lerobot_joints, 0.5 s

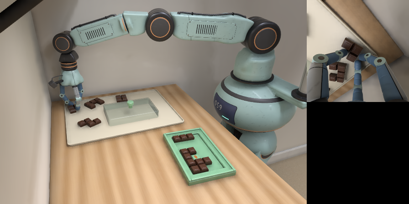R joints 18 74 28 5 73 57, 675 -207 19, 2 5 -100, 23 -97 -4, 25, tips 0 -38 146, 10 6 146, -10 6 146. Torso joints 310. Base. Camera 670 684 484, -32 -82 -48, -94 35 2
{"j1.pos": 17.8, "j2.pos": 74.0, "j3.pos": 27.9, "j4.pos": 4.8, "j5.pos": 72.9, "j6.pos": 57.3, "grip.pos": 17, "thumb_x.pos": 0.0, "thumb_y.pos": -37.7, "thumb_z.pos": 146.3, "index_x.pos": 9.7, "index_y.pos": 5.6, "index_z.pos": 146.3, "middle_x.pos": -10.3, "middle_y.pos": 5.8, "middle_z.pos": 146.0, "t1.pos": 310.1, "forward.pos": 0.0, "left.pos": 0.0, "turn_left.pos": 0.0}

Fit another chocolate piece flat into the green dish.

{"j1.pos": 17.9, "j2.pos": 73.6, "j3.pos": 28.3, "j4.pos": 4.8, "j5.pos": 72.9, "j6.pos": 57.3, "grip.pos": 18, "thumb_x.pos": 0.0, "thumb_y.pos": -37.8, "thumb_z.pos": 146.2, "index_x.pos": 10.0, "index_y.pos": 6.0, "index_z.pos": 146.7, "middle_x.pos": -10.5, "middle_y.pos": 5.7, "middle_z.pos": 146.8, "t1.pos": 310.0, "forward.pos": -0.2, "left.pos": 0.0, "turn_left.pos": 0.0}
